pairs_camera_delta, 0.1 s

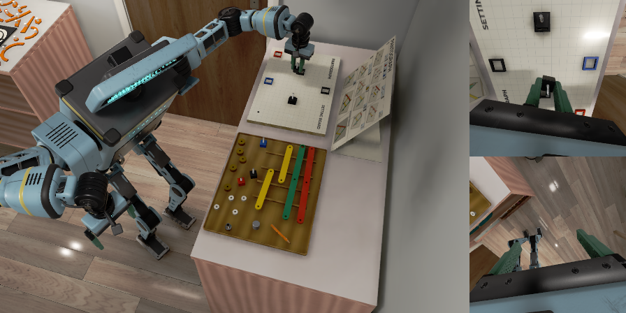R -334 206 1112, 4 59 80, -62 65 -45, 110. L 264 -377 1670, 3 60 80, -86 -39 32, 24. Base. Camera 1239, -4 -59 -80

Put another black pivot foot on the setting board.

R: position x=+0 y=+0 z=+0 | L: position x=+21 y=-26 z=+39 rotation rx=-0.3 ry=-4.4 rz=-6.0 grip=-6 | base forward=+0 left=+0 turn_left=+0.0
